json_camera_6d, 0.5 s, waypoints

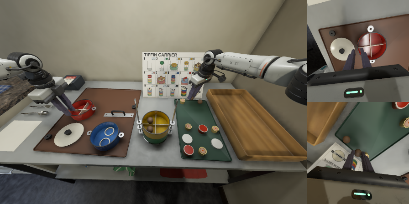R 245 -36 654, -7 63 77, -84 38 -39, 28. L -436 47 533, 0 71 71, 6 -70 71, 22. Base. Head 0 45. Camera 503, 0 -71 -71
{"right": {"position": [0.245, -0.036, 0.654], "rotation": [0.542, 0.677, -0.498, -0.837, 0.383, -0.391], "gripper": 0.028}, "left": {"position": [-0.436, 0.047, 0.533], "rotation": [-0.998, -0.044, 0.048, 0.065, -0.704, 0.707], "gripper": 0.022}, "base": [0.000, 0.000, 0.000], "head": [-0.001, 0.786]}

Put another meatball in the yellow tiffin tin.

{"right": {"position": [0.173, -0.038, 0.562], "rotation": [0.021, 0.789, -0.614, -1.000, 0.012, -0.019], "gripper": 0.027}, "left": {"position": [-0.436, 0.047, 0.533], "rotation": [-0.998, -0.044, 0.049, 0.066, -0.704, 0.708], "gripper": 0.022}, "base": [0.000, 0.000, 0.000], "head": [-0.001, 0.785]}
